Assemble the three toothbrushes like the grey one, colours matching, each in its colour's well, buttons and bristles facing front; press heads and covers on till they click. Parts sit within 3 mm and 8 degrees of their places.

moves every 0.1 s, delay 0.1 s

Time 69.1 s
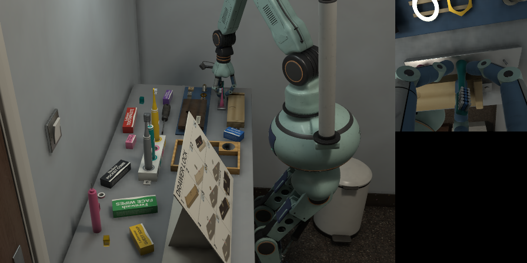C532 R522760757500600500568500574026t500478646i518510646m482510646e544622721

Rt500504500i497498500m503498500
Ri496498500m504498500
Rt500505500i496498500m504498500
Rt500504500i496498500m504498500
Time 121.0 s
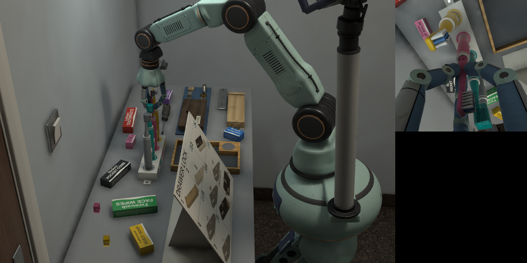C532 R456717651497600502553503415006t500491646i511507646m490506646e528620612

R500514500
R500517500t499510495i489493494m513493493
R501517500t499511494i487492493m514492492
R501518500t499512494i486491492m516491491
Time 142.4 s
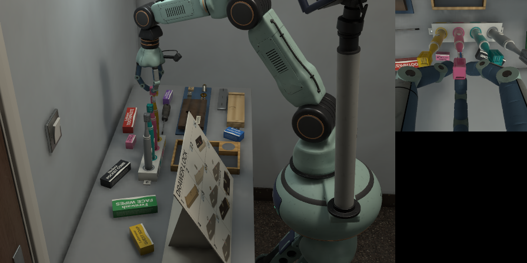C532 R457700650499600498443498418013t500482645i513506643m490505644e532617611

R499504499t501516492i485486489m511493493
R500505500
R500505500t501517491i484486488
R500504500t501517491
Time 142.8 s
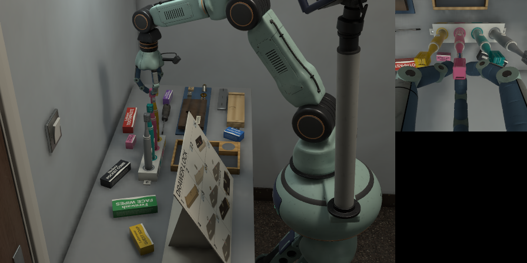C532 R457701650499600499443499418013t500482645i513506643m490505644e531618611

hold
Rt501518490i483485487m512492492
Rt501518490i483485486
Rt501519490i482484486m513492492
R500501500t501519489i481484485m513492491
R500505500
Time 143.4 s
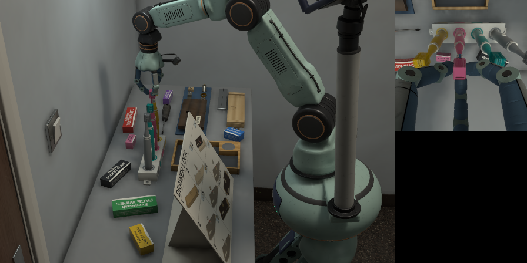C532 R457702650499600499443499418013t500482645i513506643m490505643e531618611

R501510500
R501514500
R500515500
R500515500t501519489m512492492
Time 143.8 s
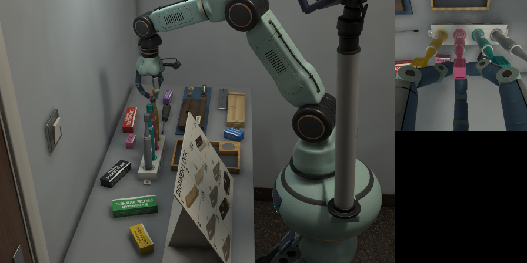C532 R457708650499600499443499418012t500483644i513506643m490505643e530619612

R500514500
R500513500t501518491i482484486m511492493
Rt500517492i480490488m517490488
R499508500
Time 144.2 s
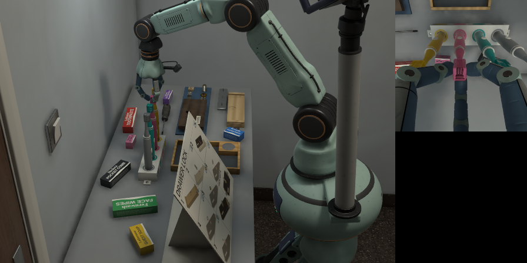C532 R457708650499600500443499418012t500483644i512507643m491505642e530619612

R499503500
R500501500
R500500500
R500499500
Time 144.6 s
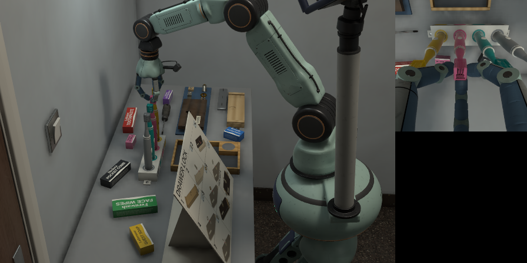C532 R457708650500600499443499418012t500483644i512508643m491506643e530619612

hold
Rt500511495i487491492m511493493
Rt500510496i488491493m510494494
Rt500508497i491493495m508495496
Rt500503498i496498498m503498498
Rt500500499i500501500m499500500
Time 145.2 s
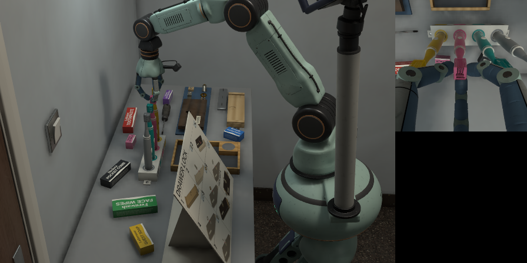C532 R457708650499600499443499418015t500482645i513509644m489506643e530619612

Rt500497500i502502500m498501500
Rt500496500i504502500m496502500
Rt500493501i508503501m490506502
Ri508503502
Rm492504502
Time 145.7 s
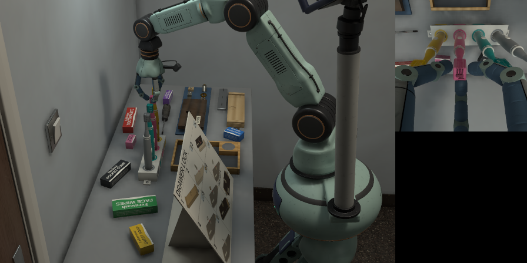C532 R457708650499600499443499418027t500476645i518511645m483510644e530619612

R500499500t500498501
R499489500i502501501m497501501
R501477500
R510467500
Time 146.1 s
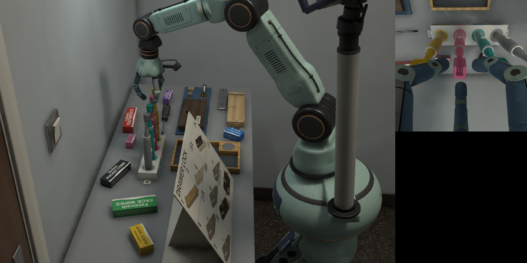C532 R457704650499600499443499418037t500473646i522513646m477513646e531618611

R520462500
R531463499m500501500
R538466498500500499500
R533474498
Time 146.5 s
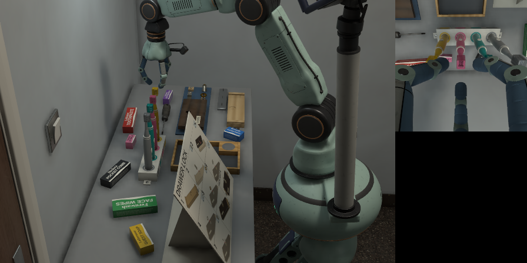C532 R467689649499600499443499418037t500473647i523513647m477513646e543609606

R522483499501499499500
R511491500
hold
hold
